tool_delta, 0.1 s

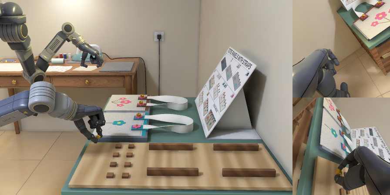R -162 413 896, 40 91 4, 42 -23 88, 5, tips 15 32 124, 16 59 125, 7 45 63, -10 43 56, -22 42 50. L -294 345 1611, 0 100 0, -100 0 4, 30, tips 16 -16 107, 16 -78 108, 6 -44 74, -10 -40 66, -21 -39 60. Base. Camera 473, 0 30 95, 100 1 0

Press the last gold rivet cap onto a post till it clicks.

R492522504501512513495t501512496i501489497m500499501r500500500l500500500 L500500500500500500501t500501500i500500500m500500499r500500500l500500500 B500500500
